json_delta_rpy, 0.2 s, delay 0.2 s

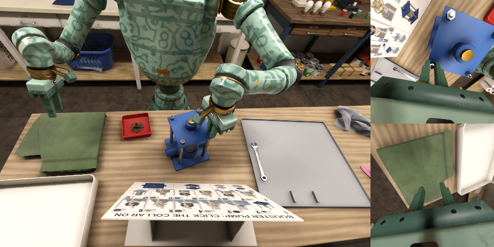R 445 -316 171, 34 -2 -94, 91 25 33, 38. L 444 227 193, 0 0 -100, -83 -56 0, 12. Base. Camera 770 148 660, -59 -2 -81, -14 99 8

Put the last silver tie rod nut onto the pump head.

{"left": {"position": {"x": -0.7, "y": -0.2, "z": -0.1}, "rotation": {"roll": 0.2, "pitch": 0.4, "yaw": 0.0}, "grip": 0.00}}
